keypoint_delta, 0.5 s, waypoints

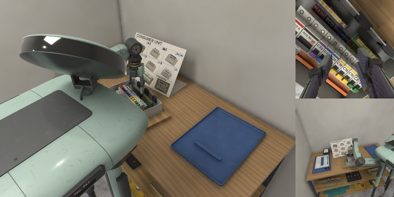R -85 689 944, 0 100 0, 98 0 -22, 44. Base. Camera 829, -2 63 78, 100 4 0

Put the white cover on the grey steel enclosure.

R573505560536500542463501462 B500499500
